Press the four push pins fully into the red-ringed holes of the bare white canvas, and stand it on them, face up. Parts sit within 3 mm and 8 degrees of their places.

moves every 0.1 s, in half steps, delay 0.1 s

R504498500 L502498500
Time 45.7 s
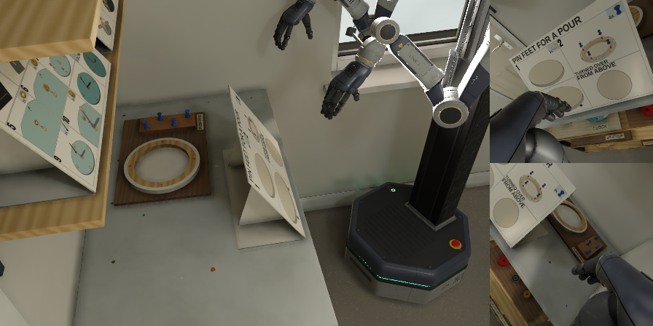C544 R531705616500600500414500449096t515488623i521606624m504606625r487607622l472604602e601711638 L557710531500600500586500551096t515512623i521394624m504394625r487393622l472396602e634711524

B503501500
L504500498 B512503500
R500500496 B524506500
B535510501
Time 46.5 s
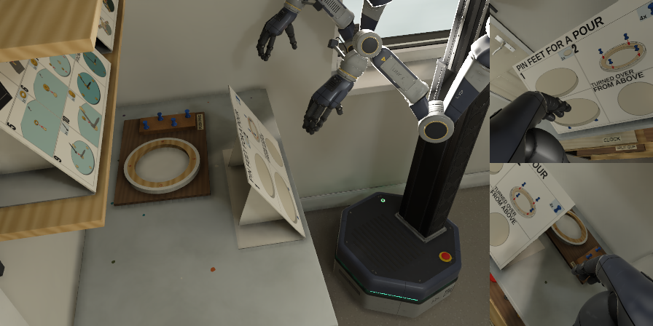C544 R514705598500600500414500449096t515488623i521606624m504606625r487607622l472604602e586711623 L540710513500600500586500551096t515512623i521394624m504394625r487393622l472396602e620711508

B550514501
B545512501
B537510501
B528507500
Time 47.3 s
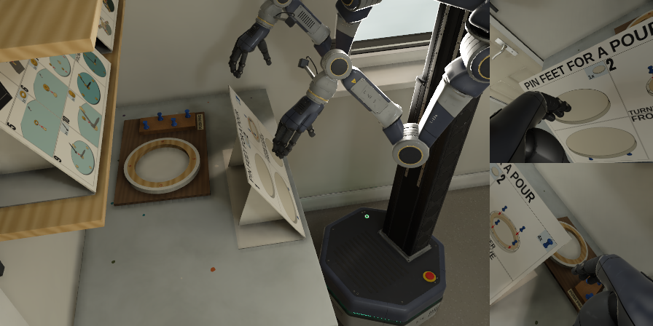C544 R494705578501600500414501449096t515488623i521606624m504606625r487607622l472604602e564712600 L521710493500600500586500551096t515512623i521394624m504394625r487393622l472396602e598711486

hold
hold
hold
hold
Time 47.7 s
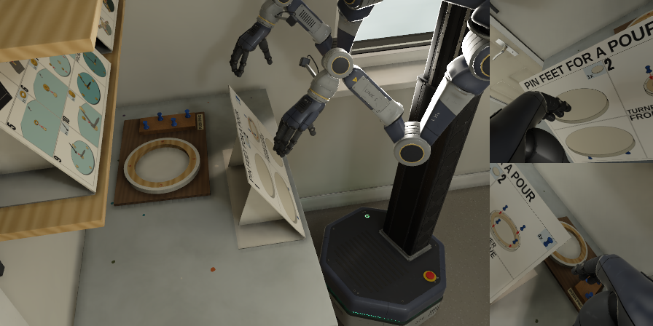C544 R494705578501600500414501449096t515488623i521606624m504606625r487607622l472604602e564711601 L521710493500600500586500551096t515512623i521394624m504394625r487393622l472396602e598711486

hold
hold
hold
L496482500500504498500t500494501i500506501m500507500r500507500l500505503
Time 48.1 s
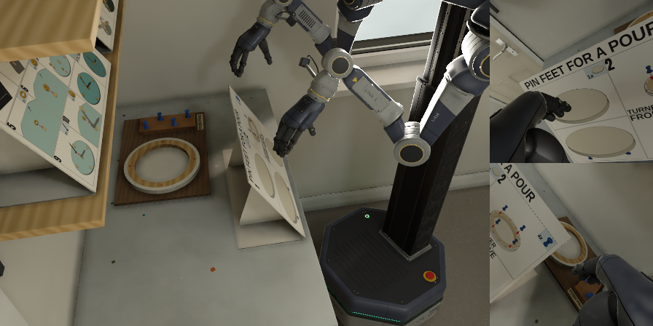C544 R495705578500600500414500449096t515488623i521606624m504606625r487607622l472604602e564711601 L521710493500600500586500551096t515512623i521394624m504394625r487393622l472396602e598711486

L488466499502508496500t500489501i500512501m500512500r500512500l500509505
L480454501502510496500t500488501i500514501m500512500r500512500l501509504
L476448505502512494500t500487500i500511500m500512500r500512500l501510504
L472444507502514494500t500488500i500511500m500512500r500512500l500508503
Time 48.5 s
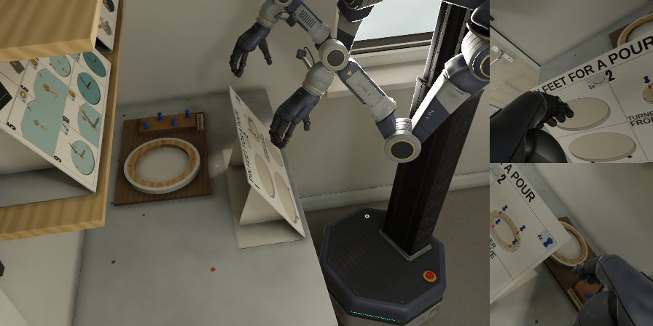C544 R494705578500600500414500449096t515488623i521606624m504606625r487607622l472604602e564711601 L518702494503600501589497546078t515500624i521408626m504406625r488406622l472405607e591708487

L464448508502514492500t500488500i500511500m500512500r500512500l500510502
L454456510504516492500t500494500i500506500r500507500l500506501
L447466512504516492500t500489500i500504500m500502500r500505500l500506500
L441480514502514494500t500499500i500503500m500503500r500503500l500501500
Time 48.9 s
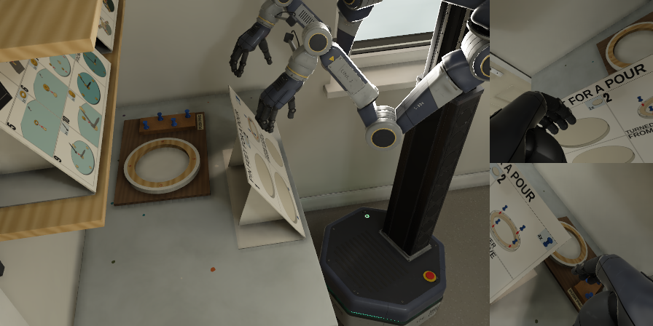C544 R494705578500600500414500449096t515488623i521606624m504606625r487607622l472604602e564711601 L508692496510599503593490535054t515488624i521419626m504419625r488419622l473416610e578698488

L439494513502514494500t500497500i500504500m500504500r500504500l500503500
L439502515504514494500t501489498i500508499m500505499l500503500
L441506516502514496500t500498500i500501500m500502500l500501500
L445508514502512496500i500499500l500501500
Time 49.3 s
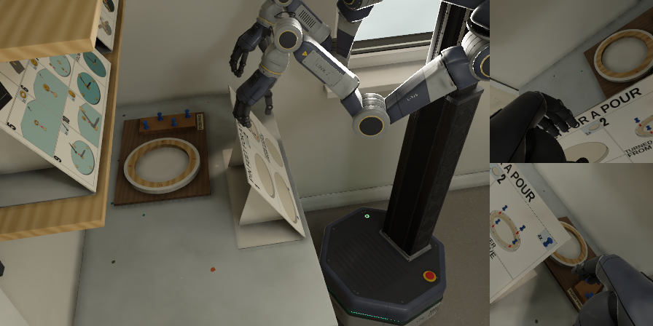C544 R494705578500600500414500449096t515488623i521606624m504606625r487607622l472604602e564711601 L494691499516599503596484524039t516479624i521426625m504423625r488423622l472420610e569688489

L449510512502512496500
L455510512502510496500
L466510511502508498500t500501500
L482506505
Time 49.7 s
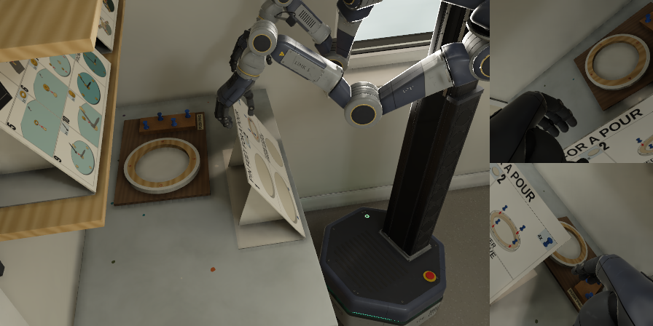C544 R494705578500600500414500449096t515488623i521606624m504606625r487607622l472604602e564711601 L483693502521598503596479516044t515482624i521423625m504423625r488423622l472420610e563680490

hold
hold
hold
hold
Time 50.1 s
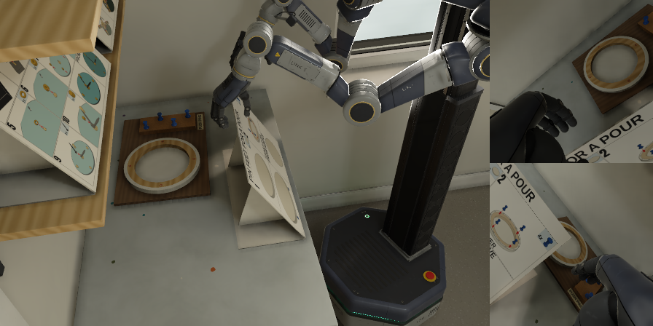C544 R495705578500600500414500449096t515488623i521606624m504606625r487607622l472604602e564711601 L482694502520598503597479515045t515483624i521423625m504423625r488423622l472420610e562678490

hold
hold
L504498498
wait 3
L506516500t500495500i500505500m500505500r500505500l500503500
L510534500
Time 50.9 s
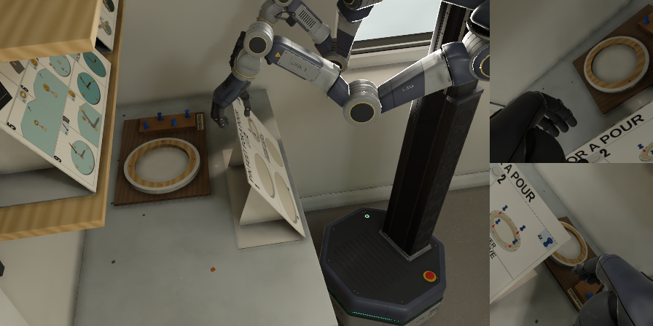C544 R494705578500600500414500449096t515488623i521606624m504606625r487607622l472604602e564711601 L482694502520598503597480515045t515483624i521423625m504423625r488423622l472420610e562678490

L512538501t500495500i500505500m500505500r500505500l500503500
L510536500t500496500i500505500m500505500r500505500l500503500
L510532500t500496500i500505500m500505500r500505500l500504500
L510530500t500496500i500505500m500505500r500505500
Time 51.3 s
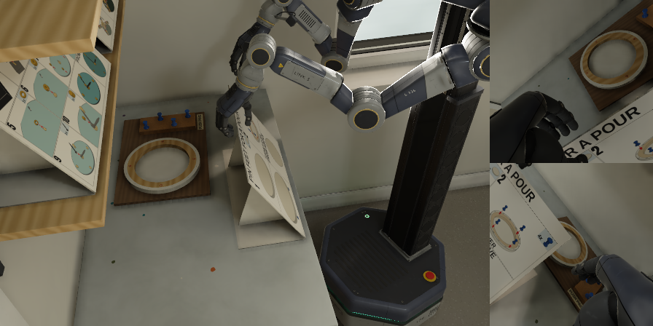C544 R494705578500600500414500449096t515488623i521606624m504606625r487607622l472604602e564711601 L483703502520598503597479515031t515477625i521430625m504430625r488430622l472425610e565683490

L510530500t500496500i500505500m500505500r500505500l500504500
L510528500t500495500i500505500m500505500r500505500l500504500
L508518498t500495500i500505500m500505500r500505500l500504500
Lt500495500i500506500m500505500r500505500l500506500
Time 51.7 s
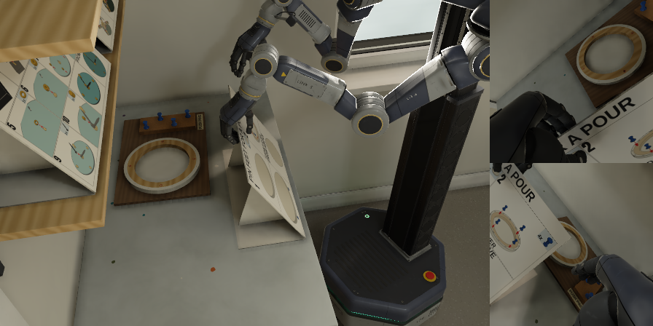C544 R494705578500600500414500449096t515488623i521606624m504606625r487607622l472604602e564711601 L485709503520598503597479515020t515472625i521437626m504437625r488437622l472430610e568688489

Lt500495500i500506500m500505500r500505500l500506500
Lt500495500i500506500m500505500r500505500l500506500
Lt500495500i500506500m500505500r500505500l501506500
Lt500495500i500506500m500505500r500505500l501506500
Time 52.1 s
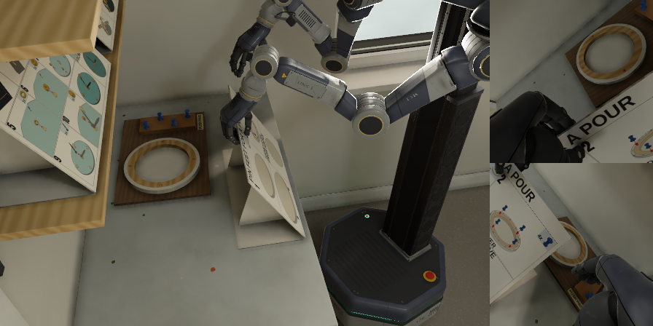C544 R494705578500600500414500449096t515488623i521606624m504606625r487607622l472604602e564711601 L485709502520598503597479515007t515466625i521444626m504443626r488443622l472437610e568688489

Lt500495500i500505500m500505500r500505500l500506500
Lt500498499i500502499m500501499r500507500l500508499
Lt501483493i499510495m500503497r500503499l500508499
Lt504468484i498517492m500507496r501505498l501503499
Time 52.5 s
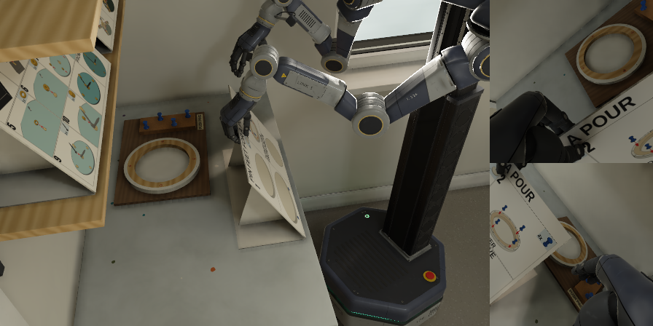C544 R494705578500600500414500449096t515488623i521606624m504606625r487607622l472604602e564711601 L485709502520598503597479515001t515464625i521449626m504447625r487448623l472445610e568688489

L504498500500500500500t506458475i498520489m501509495r501507497l502503499
Lt505460476r501506497
Lt504461477i494521489m501509495r501506497l500502499
Li496523488r501507497
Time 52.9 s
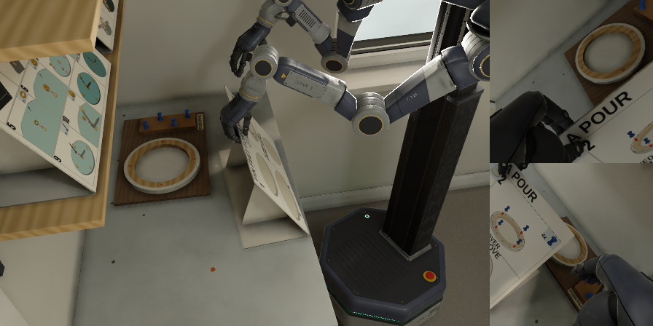C544 R494705578500600500414500449096t515488623i521606624m504606625r487607622l472604602e564711601 L485710503521598503597479514000t516460623i522448625m505448624r487449622l472446609e568688489

Lr501506497
Lt504463478l501501500
L502496498
hold
hold
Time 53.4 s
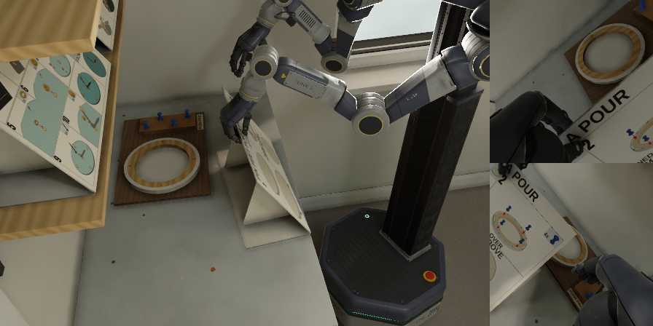C544 R494705578500600500414500449096t515488623i521606624m504606625r487607622l472604602e564711601 L485709503521598503597479514000t516460623i521448625m506449624r487450622l472446609e568688489

hold
L507496472500508500500
L513498440500516500500m499510495r502506497l502502499
L516500417498520502500t504463479l500501500
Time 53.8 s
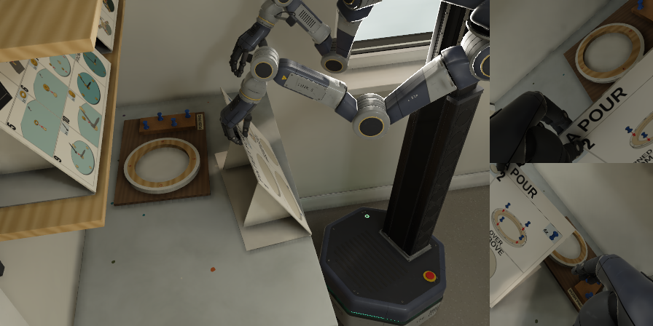C544 R494705578500600500414500449096t515488623i521606624m504606625r487607622l472604602e564711601 L485709499521598503597479510000t517460623i522448626m506449624r487450621l473447609e568688488

L518500409498522502500
L520500405500516500500t503463479i497525487r500503498
L518500405
L518498405t502463479l500501500
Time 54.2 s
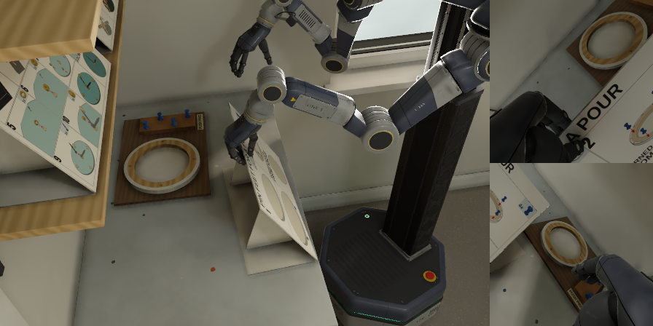C544 R494705578500600500414500449096t515488623i521606624m504606625r487607622l472604602e564711601 L489710478521598500598479498000t517460623i521447626m505450624r488451621l473448609e571691479

L518498405
L518498403
L518498403l500501499
L518498405498502502500
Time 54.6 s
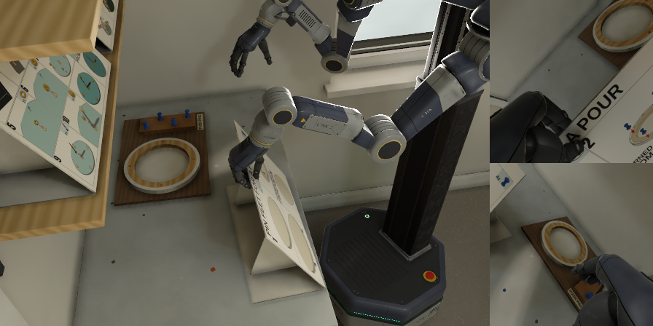C544 R494705578500600500414500449096t515488623i521606624m504606625r487607622l472604602e564711601 L493709457521598500598479498000t517460623i521447626m505449624r488451621l473449609e572691470

L518498405
L516498405
L518498405
L518498405
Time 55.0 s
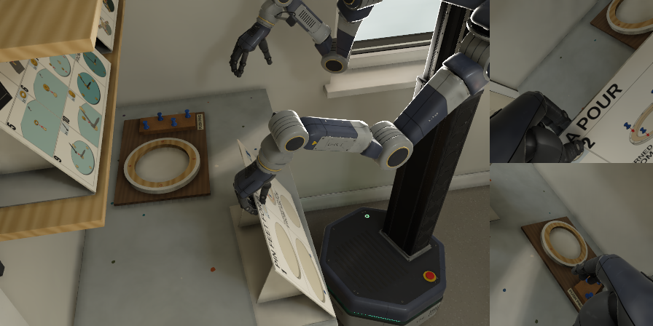C544 R494705578500600500414500449096t515488623i521606624m504606625r487607622l472604602e564711601 L496710437521598500598479498000t517460623i521447626m505449624r488451621l472450608e573689462

L518498405
L516498417t501464479m500509494
L513498434
L508498464
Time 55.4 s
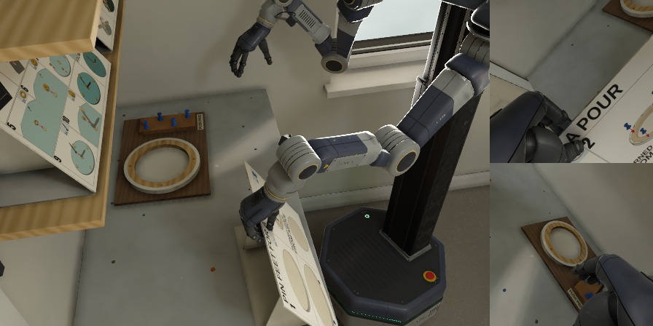C544 R494705578500600500414500449096t515488623i521606624m504606625r487607622l472604602e564711601 L500710417521598500598479498000t517460623i521447626m504450624r488451621l472450608e574684452

L504498490
hold
hold
hold
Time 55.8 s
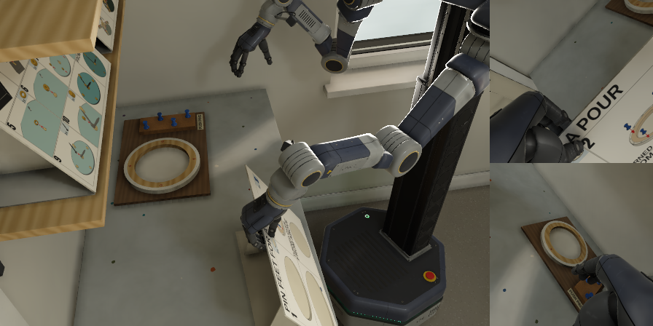C544 R495705578500600500414500449096t515488623i521606624m504606625r487607622l472604602e564711601 L500709414521598500598479498000t517460623i521447626m503450624r488451621l472449608e574683450

hold
hold
L502500502t501464480i497526486r501503499l501500500
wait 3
R504496490 Lt499481492i499514494m501505497r500501499
R505494480 L502498500t500499500i500501500m500501500r499500500
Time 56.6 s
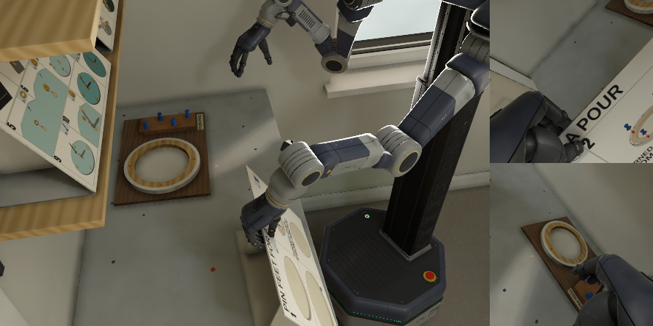C544 R494705578500600500414500449096t515488623i521606624m504606625r487607622l472604602e564711601 L500710415521598499598479498000t517460623i521448626m503450624r488451621l473449608e574683450

R505494476 L502496500t500501500i499498500m500498500r500498500l500498500
R505492476 L500490500t499502500i499497500m500497500r500497500l499497500
R505492474 L494470500t499502499i500497499m500496499r501496500l499495500
R503492470 L486446501t499507499i500490500m500492500r500489500l499492500
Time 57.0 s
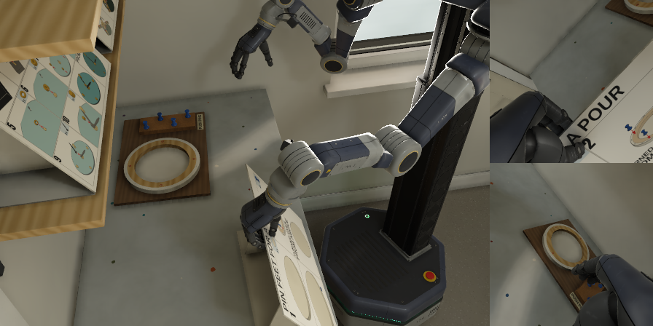C544 R495704573500600500414500449096t515488623i521606624m504606625r487607622l472604602e563711601 L500709415521598499598479498002t517463624i522445626m503447624r488449621l473448608e574682450

R503492466 L488428503500498502500t499515500i500483499m500485501r500483500l500486501
R506492464 L500420508500494502500t499518501i499476498m500484501r500481501l499480501
R506492462500500502500 L537428516500486506500i499485499m501485501l500485501
R506492460 L577442525498478508500i499495500r499491500l501489500
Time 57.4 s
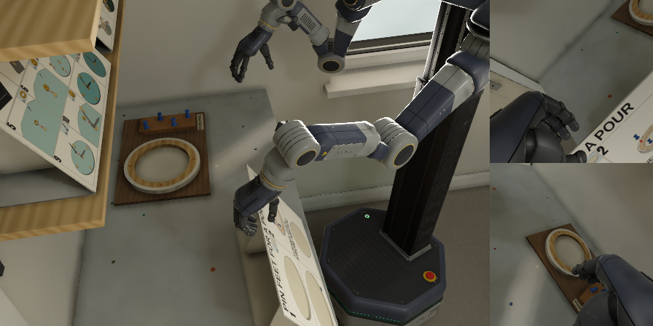C544 R495702566501600500414501449096t515488623i521606624m504606625r487607622l472604602e560711600 L497695415520598499598480500031t516476624i522427625m503433625r488432621l472432609e570675449

R508490460 L597452528498476508500i500502501
R508490464 L595456528500476508500m500498500
R503494472 L573468521500482506500l500499500
R501496480 L549478514500488502500
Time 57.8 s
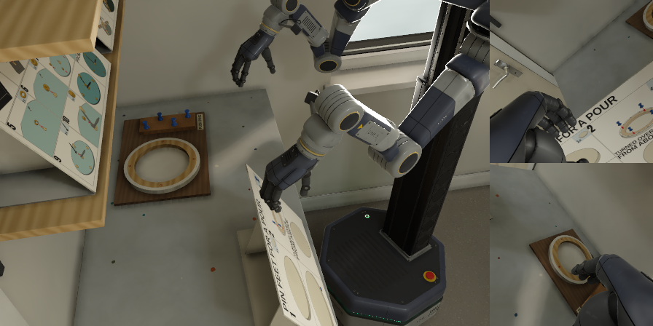C544 R496700558500600501414500449096t515488623i521606624m504606625r487607622l472604602e555710600 L515683421513599500598488517045t515483624i521423625m504424625r487423621l473421609e575686452

R501498486 L538482510500490500500
R503498486 L536480508500490502500e523506473
R505496486 L536478508500490504500e557502422
R507494482 L554474512500486504500e591488386
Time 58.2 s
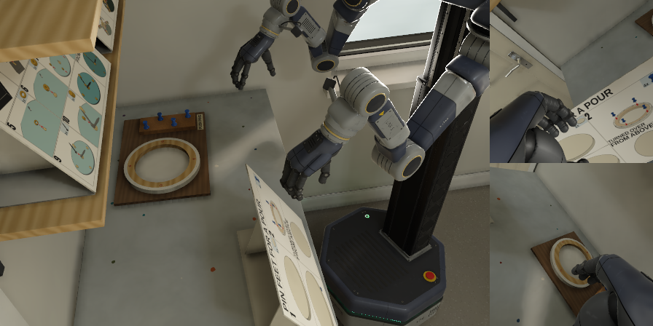C544 R496700554500600500414500449096t515488623i521606624m504606625r487607622l472604602e553709600 L523678424510600500596490525045t515483624i521423625m504423625r487423621l473421609e579688451

R507492474e480490505 L577466521500482506500e613468375
R505492472 L593460528500478508500e619448383
R503494476 L599456530502476508500e614432401
R503496478 L591458530502478508500e599426424
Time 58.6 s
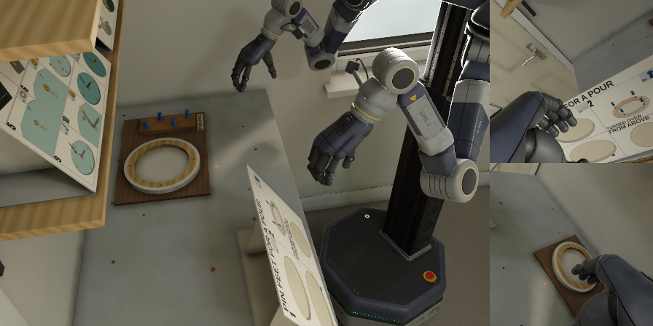C544 R497699549500600500414500449096t515488623i521606624m504606625r487607622l472604602e549708600 L538671428505600499592496538045t515483624i521423625m504423625r487423621l473421609e602682426

R503496478 L577464527500480506500e580430445
R503496484 L551474518502486504500e553448468
R500498494 L524488509502494502500e525476487
hold
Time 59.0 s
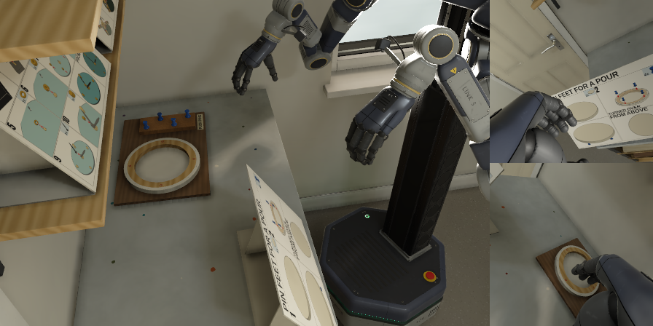C544 R498698544500600500414500449096t515488623i521606624m504606625r487607622l472604602e545706599 L554664434500600499586500551045t515483624i521423625m504423625r487423621l473421609e619668414

hold
L500496500
hold
hold
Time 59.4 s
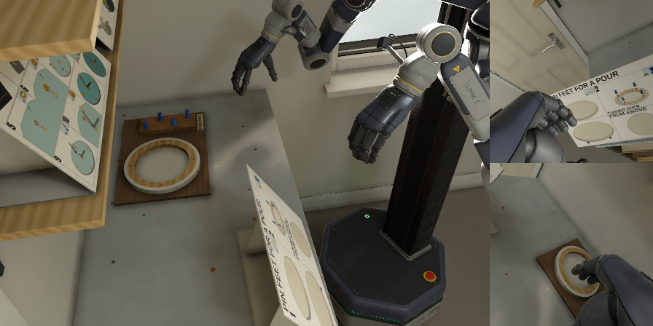C544 R497698544500600500414500449096t515488623i521606624m504606625r487607622l472604602e545706599 L554664434500600500586500552045t515483624i521423625m504423625r487423621l473421609e620668413

R504498504
hold
hold
hold
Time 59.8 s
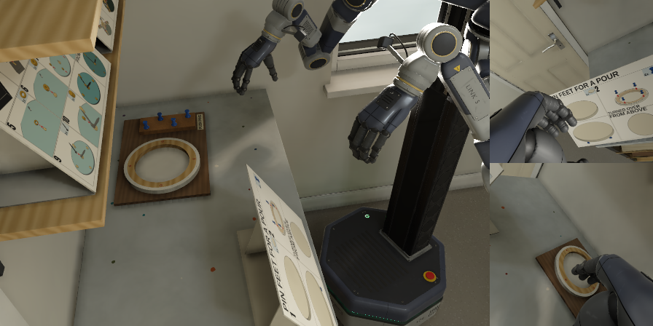C544 R497698544500600500414500449096t515488623i521606624m504606625r487607622l472604602e545707600 L554664434500600500586500551045t515483624i521423625m504423625r487423621l473421609e620667413

B500499504
B500495514
B500489529
R502500502 B501484544
B501480556
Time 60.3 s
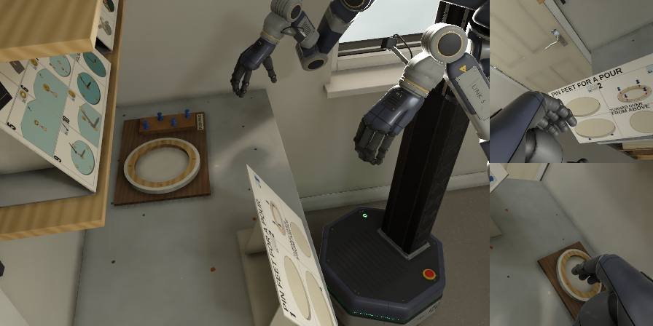C544 R496698540500600500416500445096t515488623i521606624m504606625r487607622l472604602e541707598 L558664433500600500583500555045t515483624i521423625m504423625r487423621l473421609e625667415

B501477564
B501475569
B501475569
B501477566
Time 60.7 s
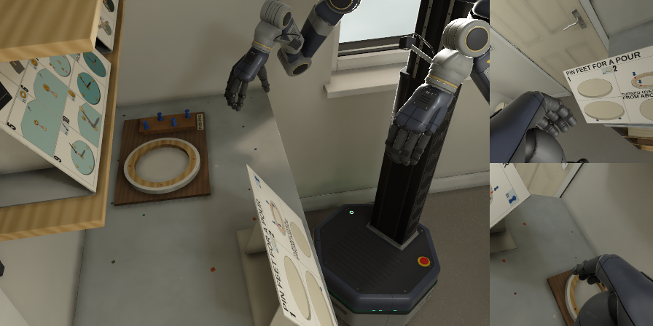C544 R492698526500600500428500430096t515488623i521606624m504606625r487607622l472604602e526707590 L573664432500600500571500570045t515483624i521423625m504423625r487423621l473421609e642667427

B501479559
B501483549
B501487536
B500493521
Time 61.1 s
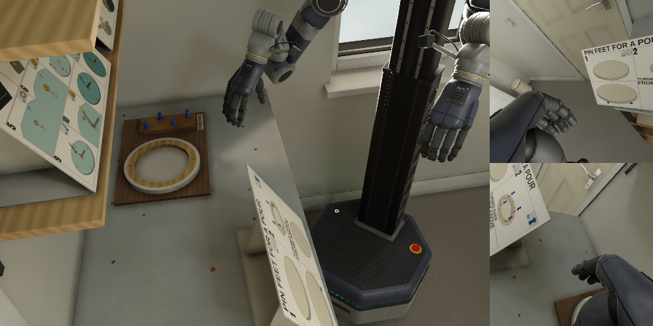C544 R491698511500600500442500418096t515488623i521606624m504606625r487607622l472604602e512707581 L588664433500600500558500582045t515483624i521423625m504423625r487423621l473421609e657668441

R504498502
hold
hold
hold
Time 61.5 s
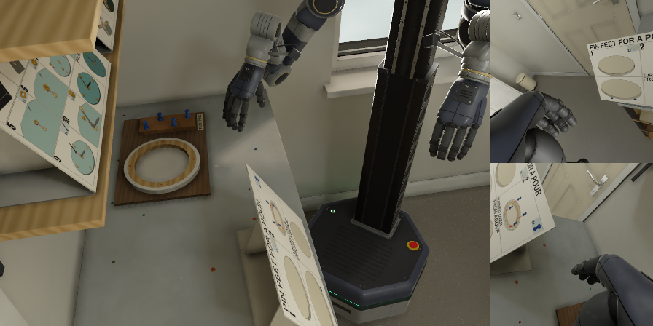C544 R492698508500600500445500416096t515488623i521606624m504606625r487607622l472604602e510707578 L591664434500600500555500584045t515483624i521423625m504423625r487423621l473421609e659668444

hold
hold
hold
hold
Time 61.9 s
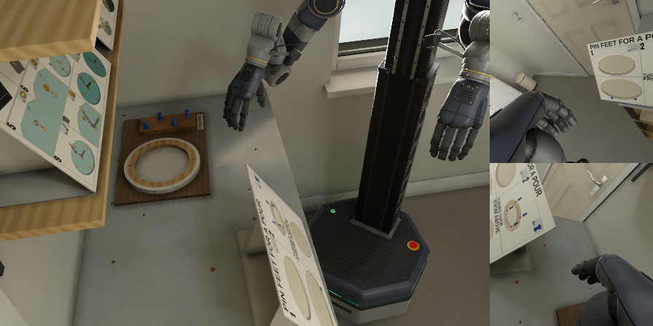C544 R492698508500600500445500416096t515488623i521606624m504606625r487607622l472604602e510707578 L591664434500600500555500584045t515483624i521423625m504423625r487423621l473421609e659668444

hold
R502506501e498506499 L502506501e500506500
R501518503e498518499 L501518503e500520500
R501532503e498532499 L501532503e498534499
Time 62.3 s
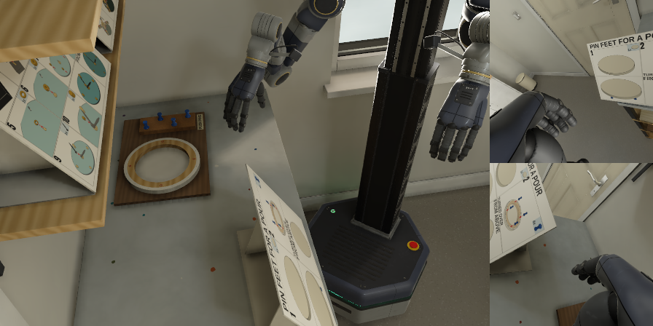C544 R492699508499600500445500416096t515488623i521606624m504606625r487607622l472604602e510707578 L591665433500600500555500584045t515483624i521423625m504423625r487423621l473421609e659668444

R501544503e504544500 L501544503e499544502
R502554501e515550501 L501554503e502552505
R502548501e509546500 L502546501e501548503
R501542503e500542500 L502540501e500542500
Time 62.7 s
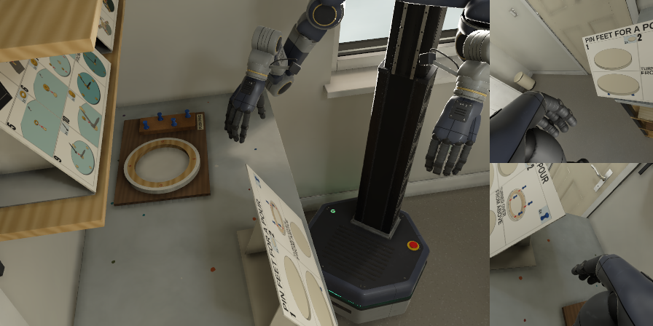C544 R492710508500600500445500416096t515488623i521606624m504606625r487607622l472604602e512716579 L591676434500600500555500584045t515483624i521423625m504423625r487423621l473421609e660678444

R501540503e498540499 L501540503e500542500
R501540503e498540499 L501540503e500542500
R501538503e496540498 L501538503e498540499
R501538503e496540500 L501538503e498540499
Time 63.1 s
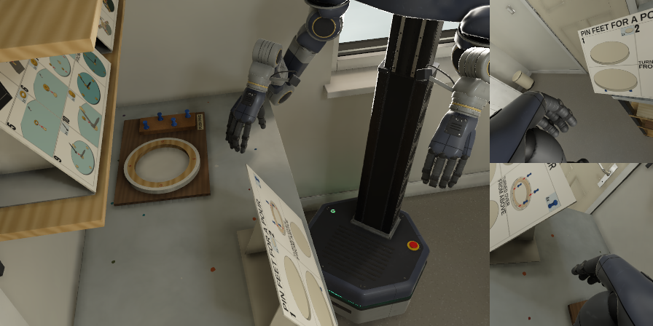C544 R492719508500600500445500416096t515488623i521606624m504606625r487607622l472604602e513726579 L591685434500600500555500584045t515483624i521423625m504423625r487423621l473421609e660687445

R502532501e488534498 L501532503e497534496
R502518501e481522497 L502518501e497522494
hold
L501500503
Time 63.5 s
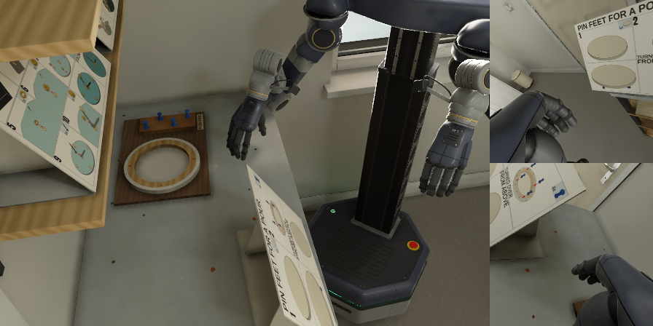C544 R492724508500600500445500416096t515488623i521606624m504606625r487607622l472604602e510733578 L591690433500600500555500584045t515483624i521423625m504423625r487423621l473421609e659694444

R501500503
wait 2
Rm500499500
Ri498500500m500488501r500494501l500499500
Ri496500500m500457488r500467498l502482507
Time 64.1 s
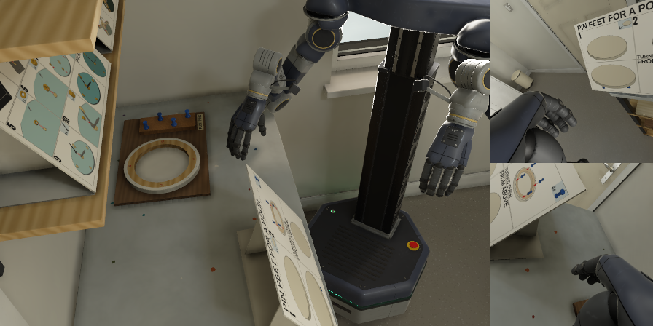C544 R492724508500600500445500416096t515488623i521606624m504606625r487607622l472604602e510733578 L591690434500600500555500584045t515483624i521423625m504423625r487423621l473421609e659694444

Ri495500500m502442464r502439474l505451500
Rm502457455r502446453l507438474
Ri498500500m502481466r504471452l505458454
Rr502493474
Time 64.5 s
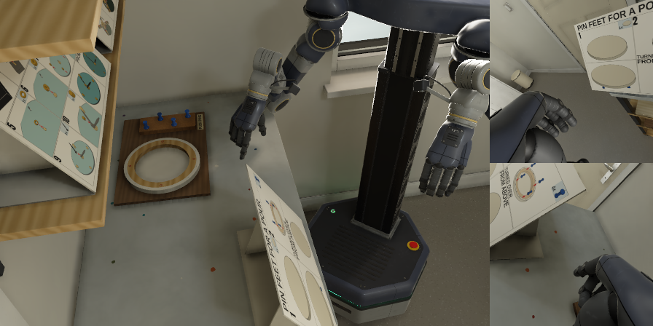C544 R492724508500600500445500416073t515488623i516605624m505548592r489546596l475553601e510733578 L591690434500600500555500584045t515483624i521423625m504423625r487423621l473421609e659694444

Rm500498493r500499492l501500481
Rm500500496r500500495l501501493
R491502509500502500500t500507501i500493501
R471506525500506500500t500512501i500489501
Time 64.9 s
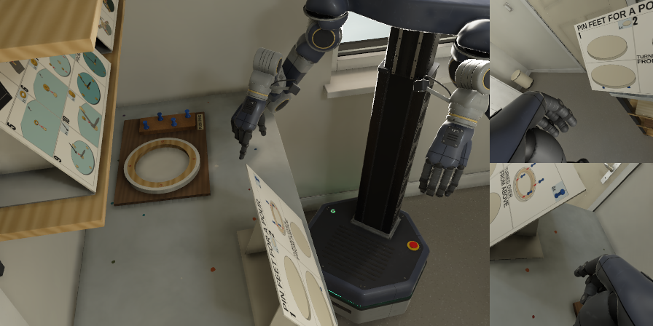C544 R492724508500600500445500416072t515488623i515605624m506543575r490540569l479539561e510733578 L591690434500600500555500584045t515483624i521423625m504423625r487423621l473421609e659694444

R449510543500510500500t500513501i500487501
R431512556500514500500t500513500i500487500l500499500
R421514562500516500500t500513500i500486500
R420516564500516500500t500513500i500487500e515502526
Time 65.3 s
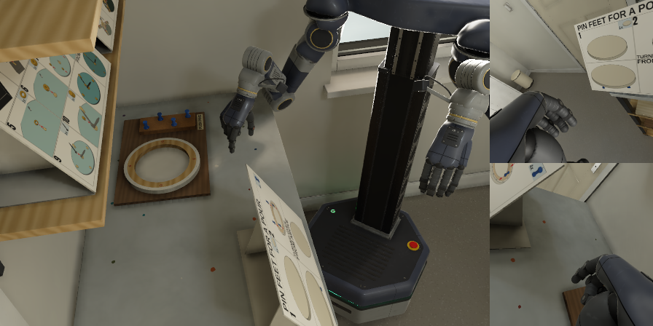C544 R481726516500600500439500421049t515502624i515590625m506543575r490540567l479539560e514735582 L591690434500600500555500584045t515483624i521423625m504423625r487423621l473421609e659694444

R420516564499516502500t500512500i500487500e509498525
R420514564499516502500t500510500i500495500e505496521
R420514564500516500500t500503500i500495500e498492517
R420516564500516500500t500502500e492490519
